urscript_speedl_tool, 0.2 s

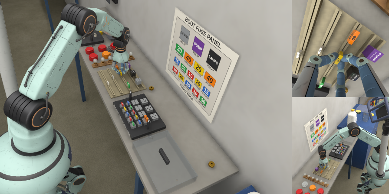R -88 830 1081, 1 100 1, 90 -1 43, 4, tips 0 -14 146, 5 6 144, -7 6 144. Base. Camera 1753, 5 69 72, 100 -7 0

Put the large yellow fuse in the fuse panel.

speedl(in_tool([0.000, 0.000, 0.000, 0.00, 0.00, 0.00]), a=5)
rq_move(210)
set_thumb([0.000, 0.041, -0.037])
set_index([-0.045, -0.027, -0.053])
set_middle([0.038, -0.028, -0.048])
set_base([0.000, 0.000, 0.00])
